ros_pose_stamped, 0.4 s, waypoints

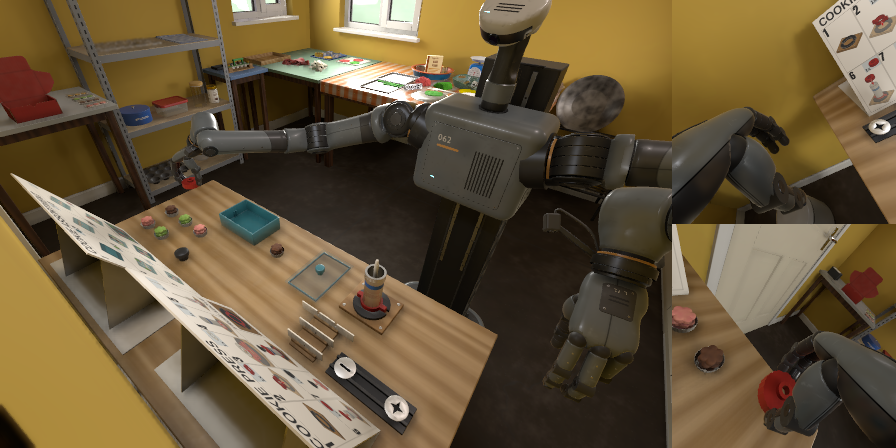R 498 -769 75, 0 1 -100, 39 -92 -1, 50, tips 16 12 124, 26 78 125, 6 79 125, -13 42 58. L 500 316 223, 6 1 -100, -98 -21 -6, 60, tips 17 -8 124, 27 -85 124, 6 -84 125, -13 -40 67. Base. Camera 893 229 647, -60 -51 -62, -66 75 2
right_pose: {position: {x: 0.4985, y: -0.7690, z: 0.0749}, orientation: {x: -0.980, y: -0.200, z: -0.001, w: 0.006}}
right_gripper: {position: 0.0495}
right_thumb: {thumb_x: 0.0162, thumb_y: 0.0123, thumb_z: 0.1237}
right_index: {index_x: 0.0263, index_y: 0.0777, index_z: 0.1248}
right_middle: {middle_x: 0.0056, middle_y: 0.0789, middle_z: 0.1249}
right_ring: {ring_x: -0.0134, ring_y: 0.0416, ring_z: 0.0575}
left_pose: {position: {x: 0.5003, y: 0.3163, z: 0.2231}, orientation: {x: -0.777, y: 0.628, z: -0.020, w: 0.023}}
left_gripper: {position: 0.0597}
left_thumb: {thumb_x: 0.0168, thumb_y: -0.0084, thumb_z: 0.1236}
left_index: {index_x: 0.0270, index_y: -0.0848, index_z: 0.1245}
left_middle: {middle_x: 0.0056, middle_y: -0.0844, middle_z: 0.1247}
left_ring: {ring_x: -0.0131, ring_y: -0.0404, ring_z: 0.0667}
base: {forward: 0.0000, left: 0.0000, turn_left: 0.000}

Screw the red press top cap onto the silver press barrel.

right_pose: {position: {x: 0.4982, y: -0.7534, z: 0.1077}, orientation: {x: -0.974, y: -0.226, z: -0.006, w: -0.008}}
right_gripper: {position: 0.0350}
right_thumb: {thumb_x: 0.0178, thumb_y: 0.0331, thumb_z: 0.1205}
right_index: {index_x: 0.0254, index_y: 0.0673, index_z: 0.1235}
right_middle: {middle_x: 0.0056, middle_y: 0.0673, middle_z: 0.1215}
right_ring: {ring_x: -0.0134, ring_y: 0.0424, ring_z: 0.0568}
left_pose: {position: {x: 0.5002, y: 0.3164, z: 0.2231}, orientation: {x: -0.777, y: 0.628, z: -0.020, w: 0.023}}
left_gripper: {position: 0.0601}
left_thumb: {thumb_x: 0.0167, thumb_y: -0.0085, thumb_z: 0.1236}
left_index: {index_x: 0.0272, index_y: -0.0849, index_z: 0.1248}
left_middle: {middle_x: 0.0056, middle_y: -0.0846, middle_z: 0.1247}
left_ring: {ring_x: -0.0132, ring_y: -0.0404, ring_z: 0.0668}
